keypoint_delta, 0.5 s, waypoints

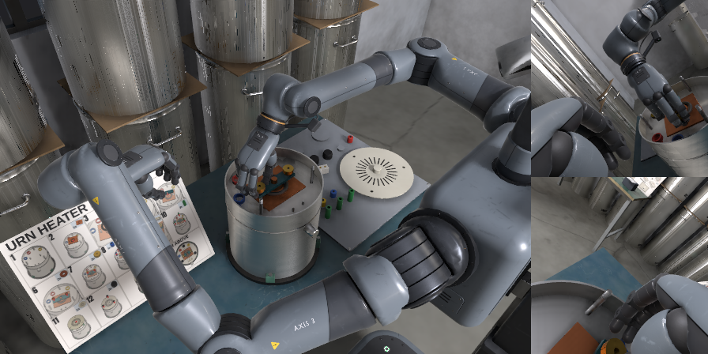R -14 727 703, 0 100 1, -63 1 -77, 30, tips 16 23 124, 26 70 124, 6 70 124, -13 41 65. L -196 618 598, 18 94 30, -49 34 -80, 20, tips 17 -29 123, 25 -65 125, 6 -65 124, -14 -66 121. Base. Camera 991, 0 70 71, 100 0 0

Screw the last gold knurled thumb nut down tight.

R502500501466500495534500501t500505499i500498500m500498500r500500502 L500501501497501496502497503t500501500i500500500m500500500r500500500 B500500500
